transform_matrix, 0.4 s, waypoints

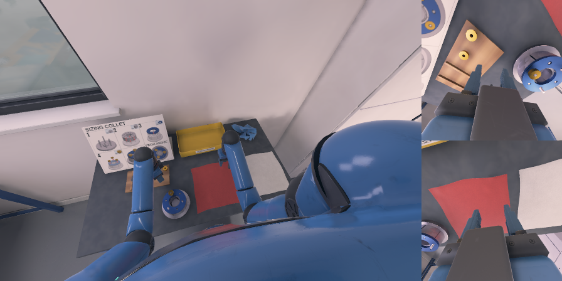R 430 -259 117, 0 1 -100, -15 -99 -1, 54. L 500 108 100, 0 0 -100, -95 -31 0, 44. Base. Camera 98 -28 876, 54 -22 -81, -38 -92 0
right matrix: 0.988 -0.152 0.005 0.430 -0.152 -0.988 0.005 -0.259 0.004 -0.006 -1.000 0.117; gripper: 0.054
left matrix: 0.307 -0.952 -0.004 0.500 -0.952 -0.307 0.003 0.108 -0.004 0.003 -1.000 0.100; gripper: 0.044
base: 0.000 0.000 0.000

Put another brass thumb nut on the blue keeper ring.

left matrix: 0.582 -0.813 0.000 0.546 -0.813 -0.582 -0.001 0.124 0.001 0.001 -1.000 0.093
